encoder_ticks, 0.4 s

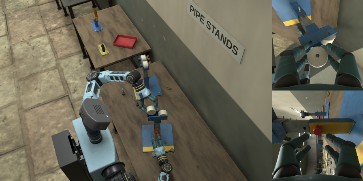R joints 15 36 -53 101 -43 32 -106, 397 52 883, 18 98 -1, -1 -1 -100, 41, tips 18 -29 131, 19 28 131, -19 29 131, -19 -28 131. L joints 61 69 -43 124 -68 70 21, 419 134 1100, 17 -70 -70, 81 -31 50, 42, tips 18 29 131, 19 -29 131, -19 -31 131, -19 31 131. Torso joints 688. Base. Camera 66 -695 2375, 20 61 -77, 91 -40 -8
2221,2459,1445,3192,1561,2414,846,41,18,-29,131,19,28,131,-19,29,131,-19,-28,131,2747,2838,1560,3458,1275,2845,2281,42,18,29,131,19,-29,131,-19,-31,131,-19,31,131,688,0,0,2048

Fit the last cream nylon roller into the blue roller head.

2220,2460,1446,3192,1562,2415,845,41,19,-29,131,19,28,131,-19,29,131,-19,-28,131,2734,2833,1555,3457,1277,2832,2273,41,18,30,131,19,-28,131,-19,9,115,-19,-9,115,688,0,0,2048
